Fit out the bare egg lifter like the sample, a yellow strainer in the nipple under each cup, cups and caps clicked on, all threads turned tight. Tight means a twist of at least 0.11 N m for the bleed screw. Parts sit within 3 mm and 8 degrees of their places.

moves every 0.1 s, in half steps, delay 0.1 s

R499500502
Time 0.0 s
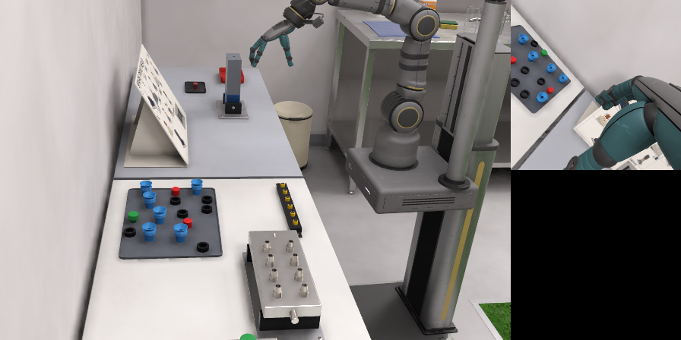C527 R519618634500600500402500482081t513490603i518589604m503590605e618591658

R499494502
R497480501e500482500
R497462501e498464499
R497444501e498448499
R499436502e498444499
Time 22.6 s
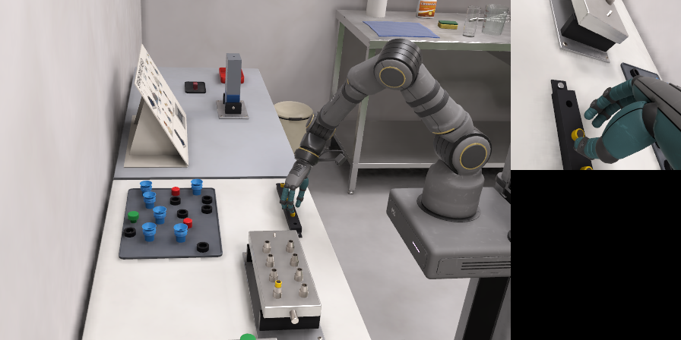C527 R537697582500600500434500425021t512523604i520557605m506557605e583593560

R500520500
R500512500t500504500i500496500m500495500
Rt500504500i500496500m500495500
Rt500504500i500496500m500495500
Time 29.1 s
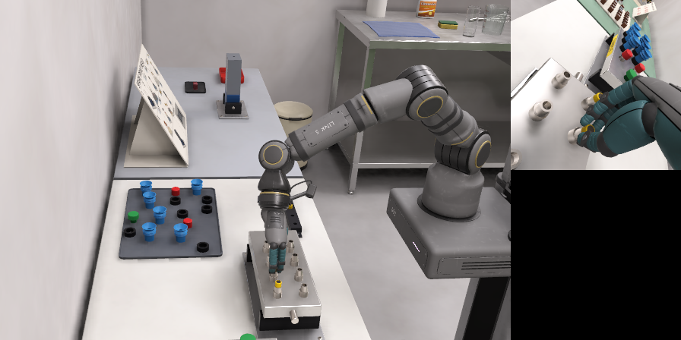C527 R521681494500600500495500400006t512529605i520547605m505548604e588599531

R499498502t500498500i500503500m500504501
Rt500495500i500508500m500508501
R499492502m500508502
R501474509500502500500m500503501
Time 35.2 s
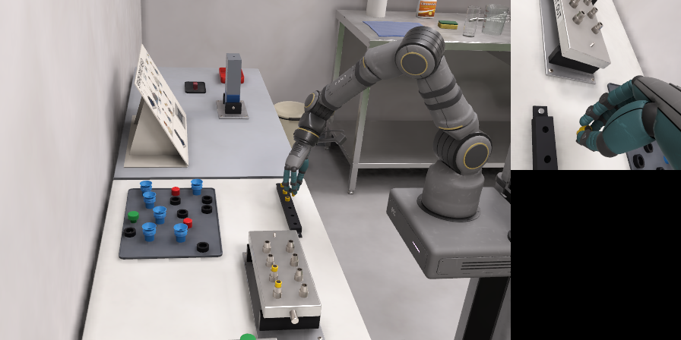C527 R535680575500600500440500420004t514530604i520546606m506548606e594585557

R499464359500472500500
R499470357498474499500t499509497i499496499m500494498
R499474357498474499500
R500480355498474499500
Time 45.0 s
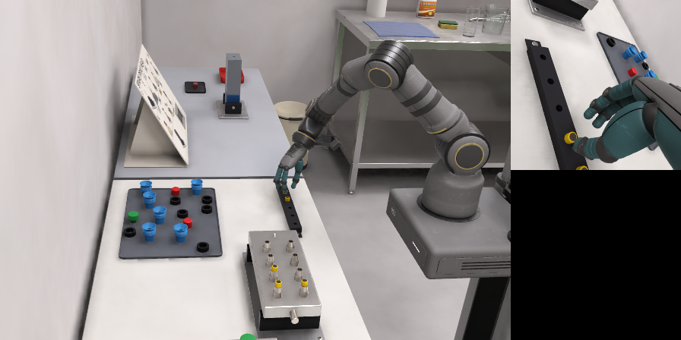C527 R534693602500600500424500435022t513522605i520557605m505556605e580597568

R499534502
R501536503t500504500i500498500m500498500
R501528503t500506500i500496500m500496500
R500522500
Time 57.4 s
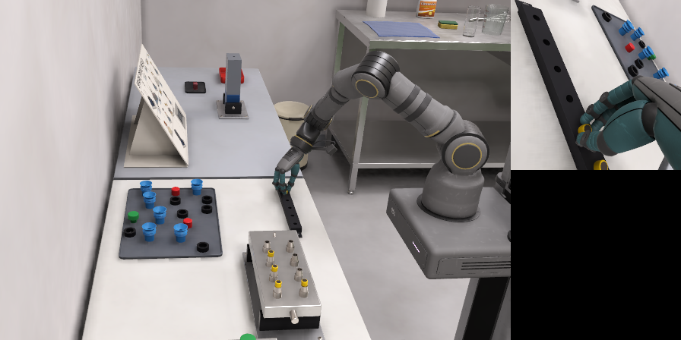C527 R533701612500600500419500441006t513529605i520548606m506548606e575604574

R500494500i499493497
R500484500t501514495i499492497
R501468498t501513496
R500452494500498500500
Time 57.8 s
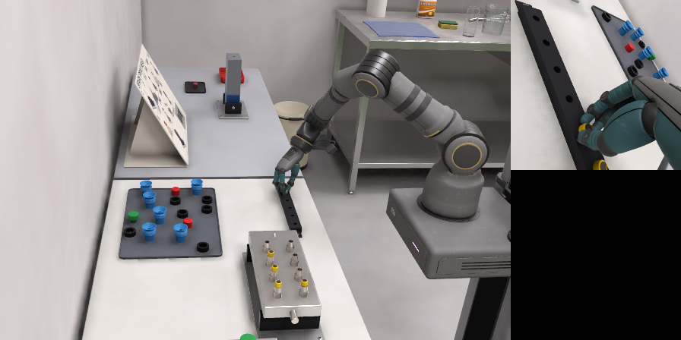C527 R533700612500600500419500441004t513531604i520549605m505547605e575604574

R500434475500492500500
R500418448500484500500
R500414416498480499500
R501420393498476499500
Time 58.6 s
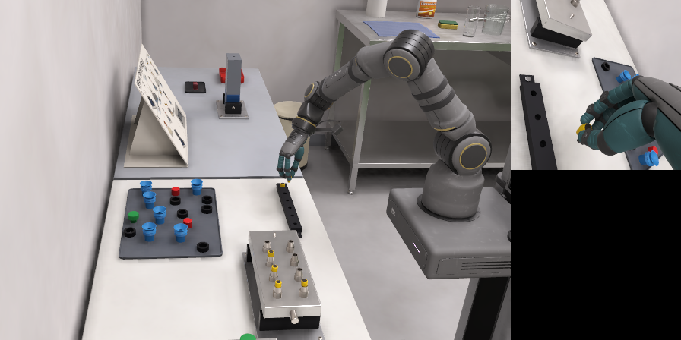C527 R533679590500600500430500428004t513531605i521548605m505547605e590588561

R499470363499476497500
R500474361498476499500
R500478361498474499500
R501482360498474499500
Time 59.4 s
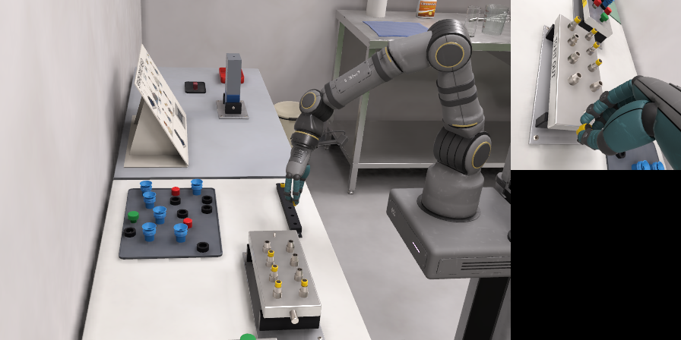C527 R533671545500600501453501412004t513531605i521548605m505547605e605580553

R501500360498474499500
R501502360497474501500
R500506361499476502500e486520445
R500510361499476502500e483526442
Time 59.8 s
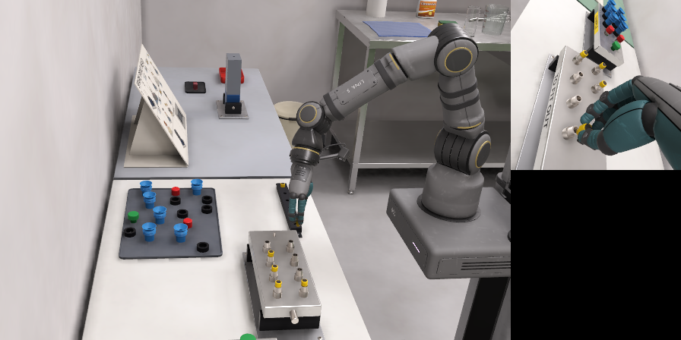C527 R534670522501600501466501406004t513531605i521548605m505547605e605581547

R501516372498478499500
R500520393498482499500
R500518427t500513495i498492497m500494498
hold
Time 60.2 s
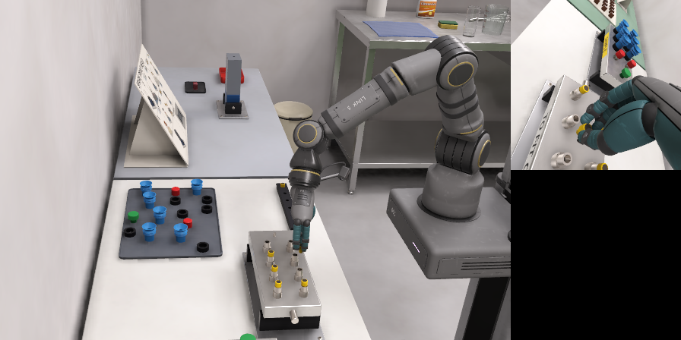C527 R534673500500600501478501402004t513531605i521548605m505547605e602586538

R500504487
R501500498
hold
hold
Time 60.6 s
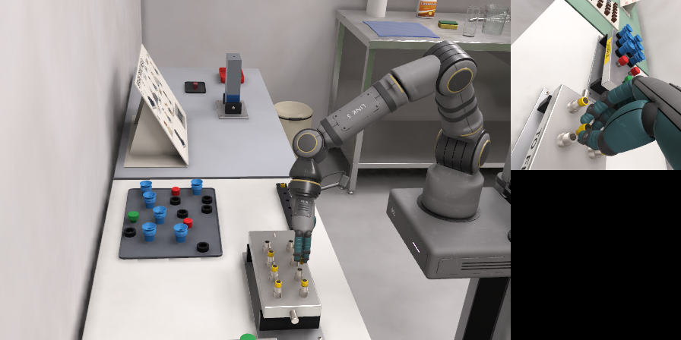C527 R534674495500600500480500402004t513531604i521548605m505547606e601587536

R499498502500498500500
hold
R497502503
R495512503
R495518503
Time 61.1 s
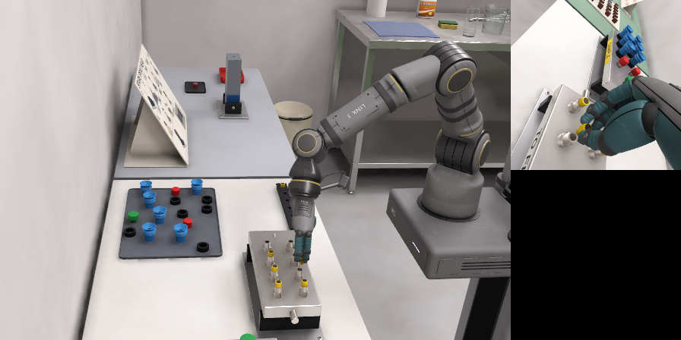C527 R534674495500600500481500402004t513531604i521548605m505547606e601587536

R495518503
R497518503
R499516504
R499514502
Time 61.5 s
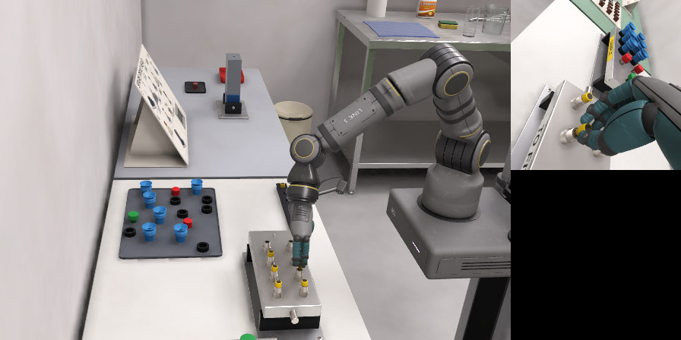C527 R533677495500600500481500402004t513531604i521548605m505547606e600588535

hold
R499506502
hold
hold
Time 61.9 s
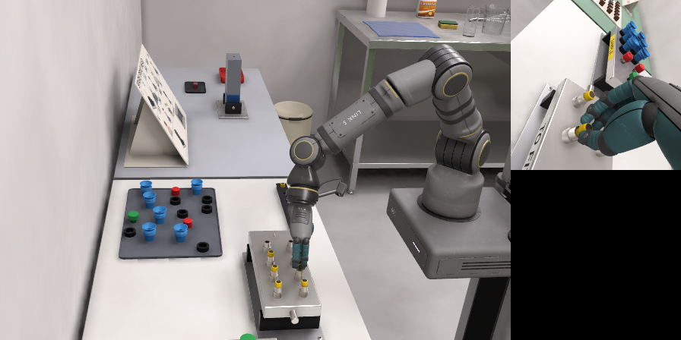C527 R533678495500600500481500402004t512531604i520548605m505547606e599589535

hold
R501508503
R501510503
R501516503
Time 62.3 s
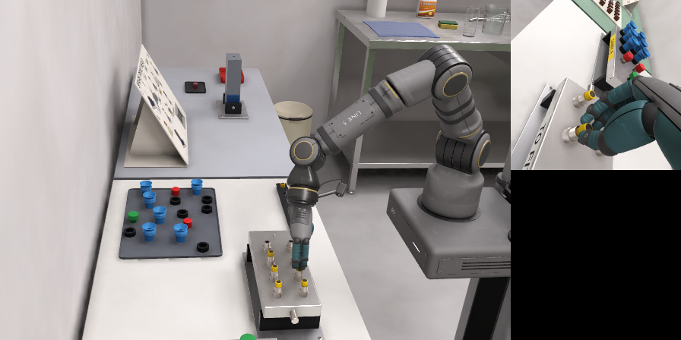C527 R533679495500600500481500402004t512531604i520548605m505547606e599589535

R501518503
R501522503
R501524503
R501522503
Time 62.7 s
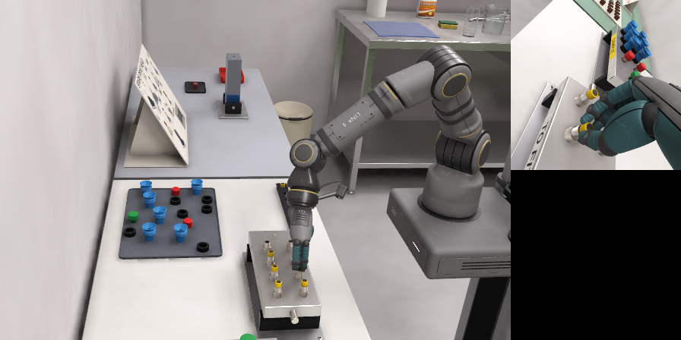C527 R533680495500600500481500402003t512531604i520548605m505546606e599589534

hold
Rt502514495i498494498m500493497
hold
hold
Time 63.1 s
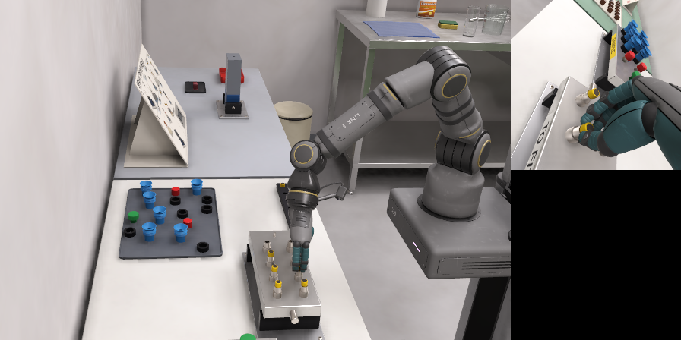C527 R533681495500600500481499402003t512531604i520548605m506545604e598590534

R499510502t501507498i499497499m499497499
R499504502t499500500i500499500m500500501
R499502502t499499500i500501500m500501501
Rt500499500i500502500m500502501
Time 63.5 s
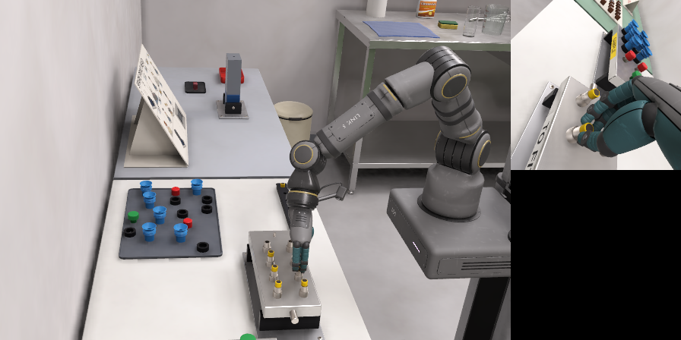C527 R533681495500600500481500402005t512529605i520548605m505545604e598590534

R499500502t500499500i500502500m500504501
R499498502t500498500i500503500m500505501
R499496502t500494500i500506500m500511501
R499492502t500495500i500506500m500512501
R499474508500504500500i500504500m500507500
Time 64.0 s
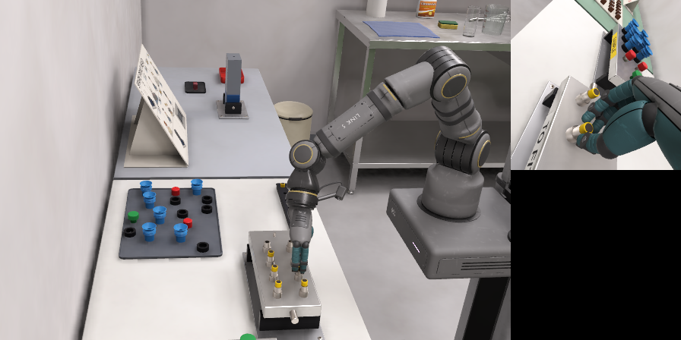C527 R533680495500600500481500402012t512526605i520552605m505550605e598590534

R499458523500506500500i500501500m500501500
R499454563500514500500t501499500i500501500m500499500
R498460604500520500500
R499474636500524500500
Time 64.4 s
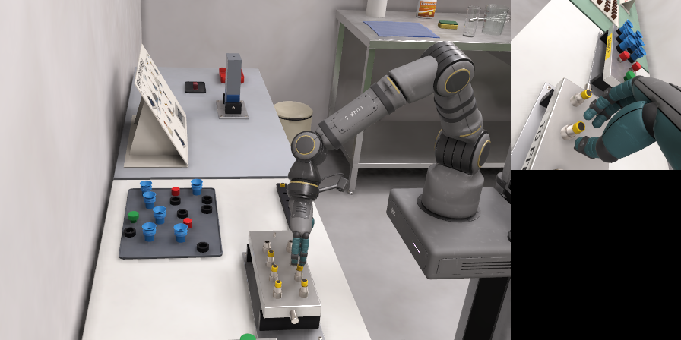C527 R533675498500600500478500402021t512523605i520556605m505556605e601587537

R499482649500526500500
R498490652500526500500
R498496652500528500500
R498500651501526498500
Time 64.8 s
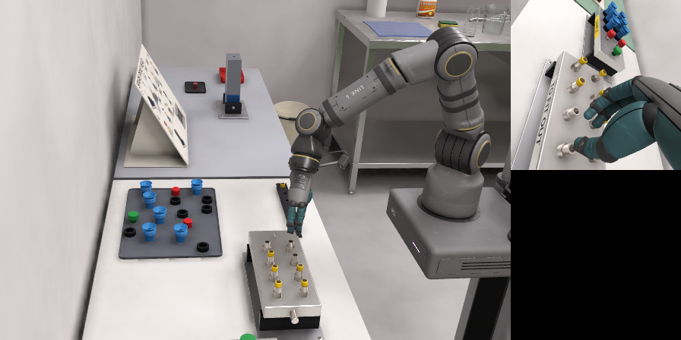C527 R533672521500600500464500407021t513522605i520557605m505556605e605582546

R498502651501526498500
R498504651501526498500
R498506651500528500500
R498510651502528501500
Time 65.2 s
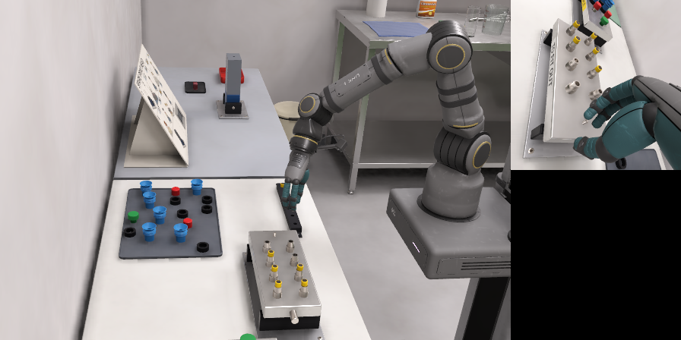C527 R533672546500600500451500413021t513522605i520557605m505556605e604580552

R498512651502528501500
R498516651502526501500
R498520651500526500500
R498524651500526500500e433538527
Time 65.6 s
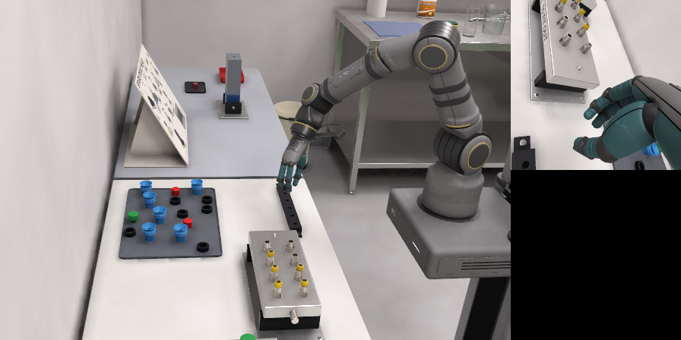C527 R532674570500600500438500422021t513522605i520557605m505556605e599582556

R499528649501526498500e430544536
R497534646503528499500
R498542644502528501500
R497554640502528501500
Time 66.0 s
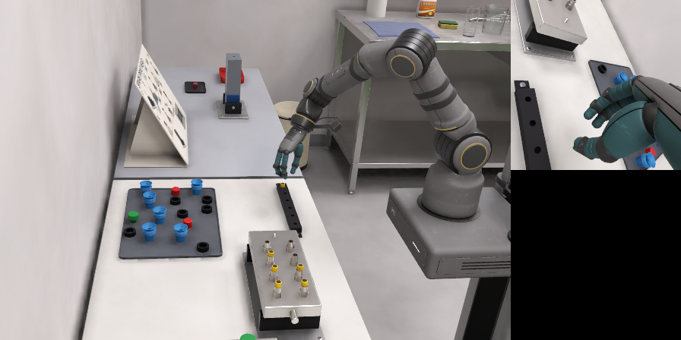C527 R532678595501600500427500432021t513522605i520557605m505556605e588589562

R498564632500526500500
R500568605500522500500
R499566575500516500500
R499546542501510503500
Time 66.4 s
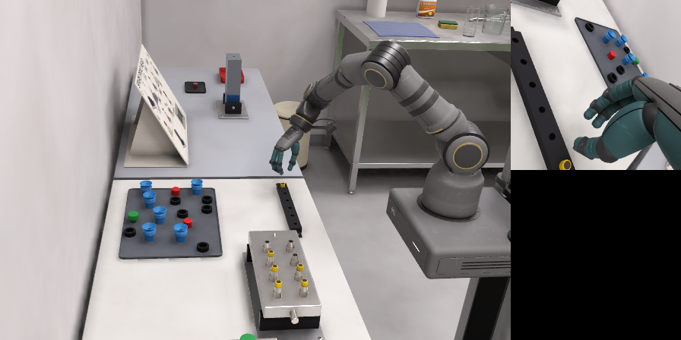C527 R532687617501600500417500444021t513522605i520557605m505556605e578599573

hold
R500508506
hold
hold
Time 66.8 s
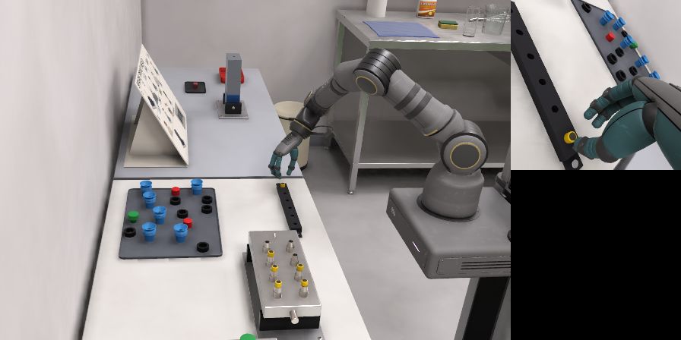C527 R532693622500600500415500447021t513522605i520557605m505556605e576604578

hold
R500512500
R500524500
R500534500
R501534503t500503500i500497500m500498500
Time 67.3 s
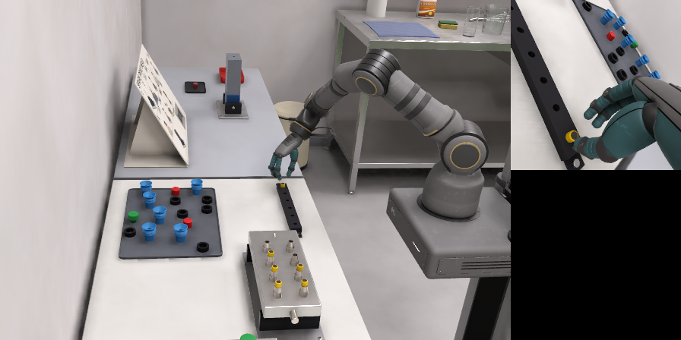C527 R532695622500600500415500447021t513522605i520557605m505556605e576604578

R501528503t500505500i500495500m500495500
R500520500t500505500i500495500
Rt500505500i500495500m500495500
Rt500505500i500495500m500495500
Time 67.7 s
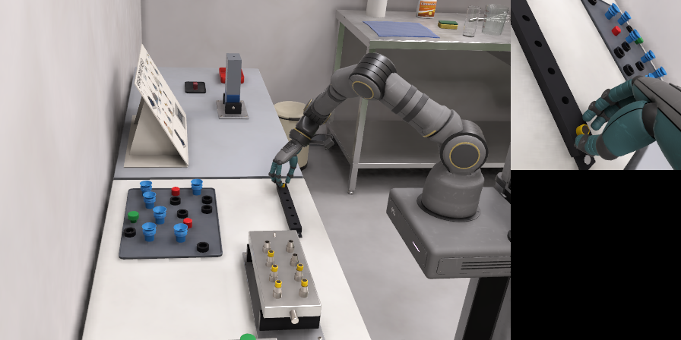C527 R532700622500600500415500447014t513526605i520553605m505552605e574607579

R500502500t500505500i500494500m500495500
Rt500505500i500494500m500495500
Rt500503499i499498499m500499499
Rt500508497i499497498m500497498
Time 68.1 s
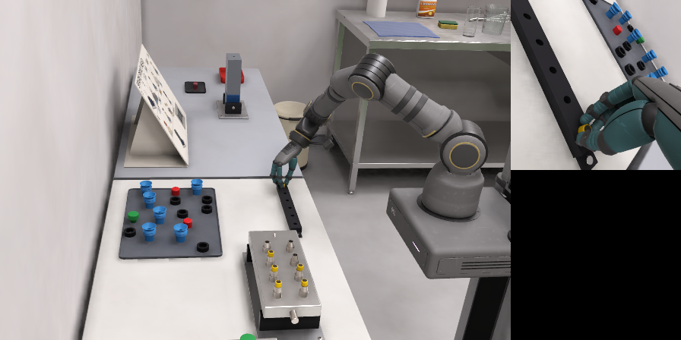C527 R532700622500600500415500447006t513529605i521548606m505548606e574607579

Rt501514495i498496498m500495497
Rt501515494i499494497m499494497
R500494500
R500484500t501513495
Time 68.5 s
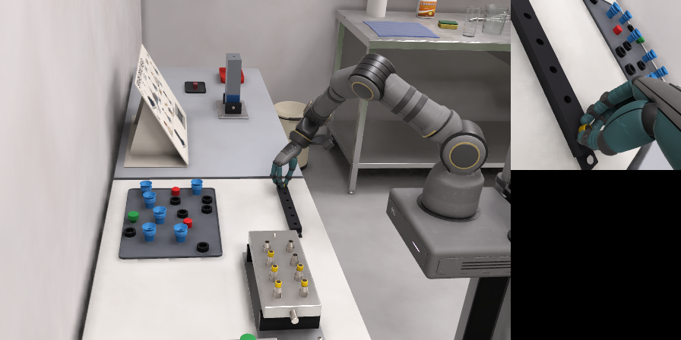C527 R532701622500600500415500447005t513531604i520548605m506549605e574607579

R499466497
R499446491500496500500i498494498m500493497
R499428470501490498500
R500414439501482498500
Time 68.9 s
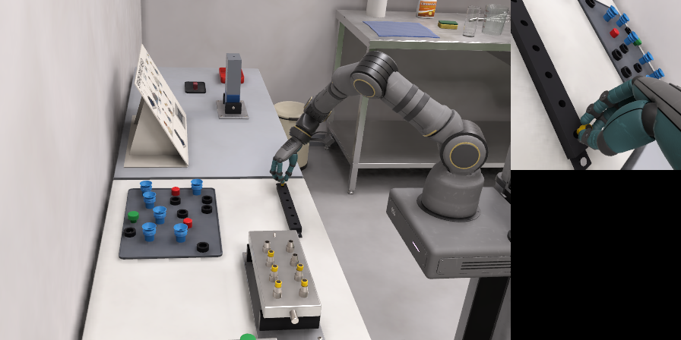C527 R532696622500600500415500447004t513532604i520548605m505548605e575605578

R500410408500478500500
R500418382498474499500
R500432368498474499500
R501446360498472499500
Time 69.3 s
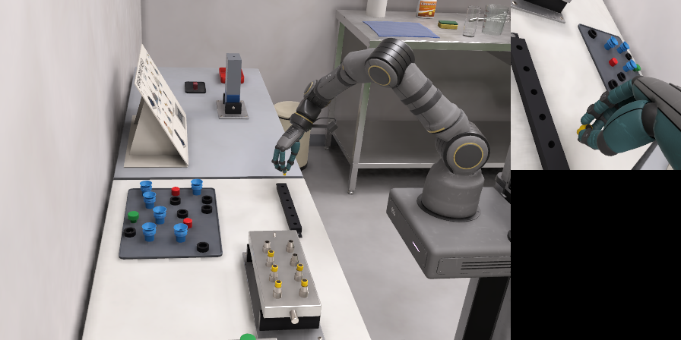C527 R532682609500600501422500438004t513532604i520548605m505548605e582594569

R500458355498472499500e563452440
R501464353498472499500e563460449
R501470353499474497500
R499476351500474500500
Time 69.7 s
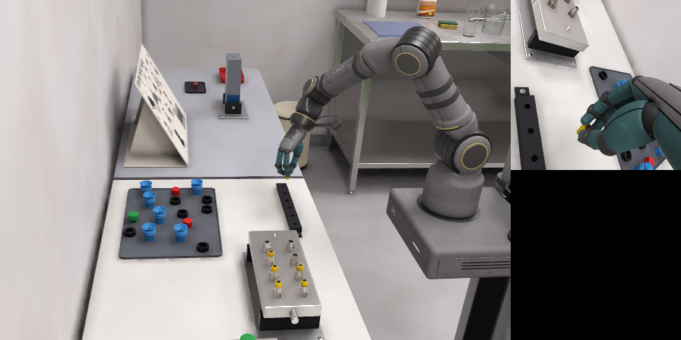C527 R532674586500600500432500427004t513532604i520548605m505548605e593586559

R499482351500474500500
R500486349500472500500
R502488349498472499500
R500490349498472499500
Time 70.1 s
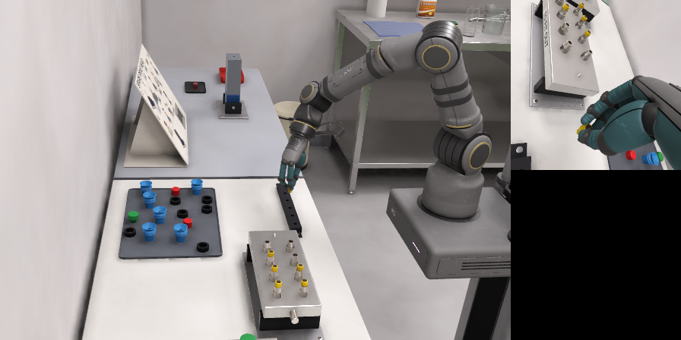C527 R532671561500600501444501417004t513532604i520548605m505548605e602581554

R499496351498472499500
R500500349500474500500
R499506351500474500500t500511496
R501510351500474500500
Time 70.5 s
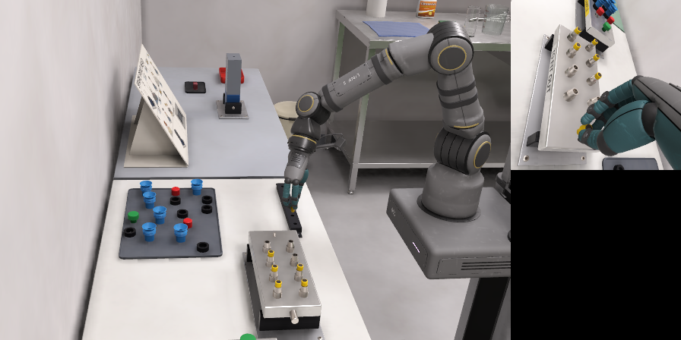C527 R532670537500600501458501409004t513532604i520548605m505548605e605581550

R501514364498476499500
R501520385498480499500
R501518418497486501500
R499512456
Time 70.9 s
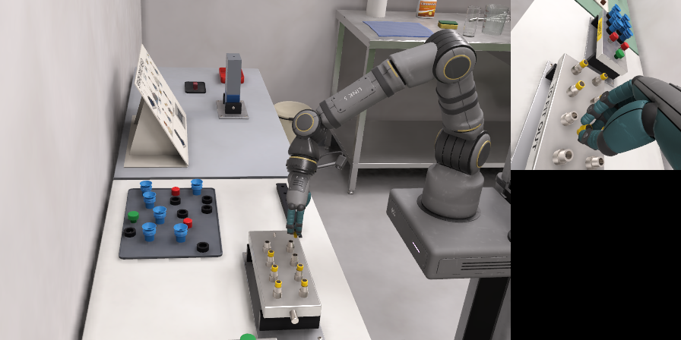C527 R532672513501600501471501404004t513532604i520548605m505548605e603584543

hold
R499500497
hold
hold
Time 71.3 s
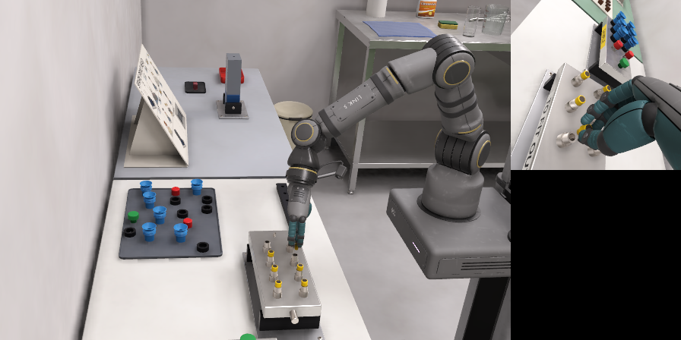C527 R532674508500600500474500404004t513532604i520548605m505548605e602585540

hold
hold
R499500504
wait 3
R499506502
R499514504
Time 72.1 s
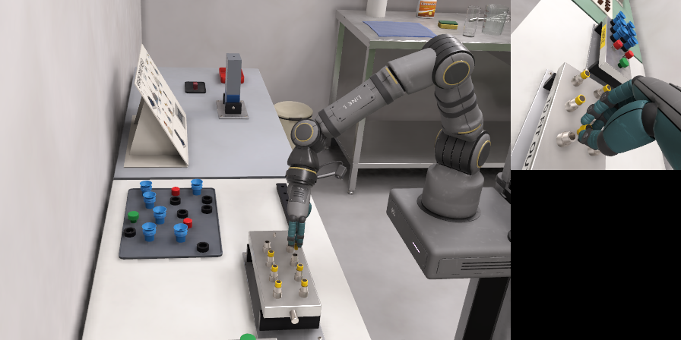C527 R532674508500600500474500404004t513532604i520548605m505548605e602585540

R499520504
R499520504
R499518502
R499516502
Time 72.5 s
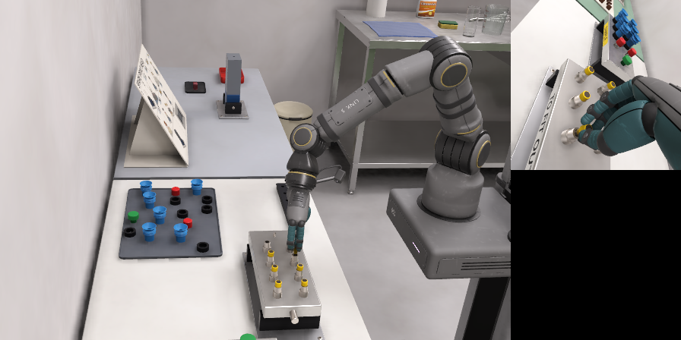C527 R532677508500600500474500404004t513532604i520548605m505548605e600586540

hold
R499506502
hold
hold
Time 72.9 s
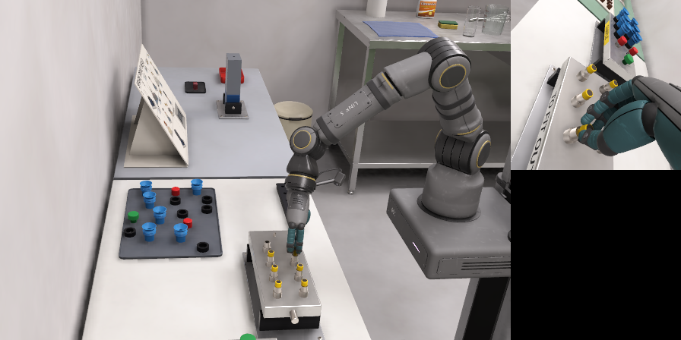C527 R532678508500600500474500404004t513532604i520548605m505548605e600586539

R499506502
R501510503
R501514503
R501518503
